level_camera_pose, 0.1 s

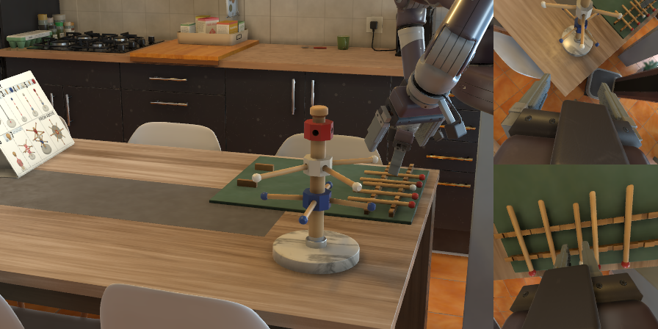R 414 621 2026, -23 97 6, 27 1 96, 26. L 270 346 1311, -22 79 58, 94 0 35, 94. Base. Camera 1445, 0 29 96, 100 1 0
R603655757477597506527501596026 L567587578478579558594500535094 B500500500

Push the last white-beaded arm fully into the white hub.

R605656758480598506532500595026
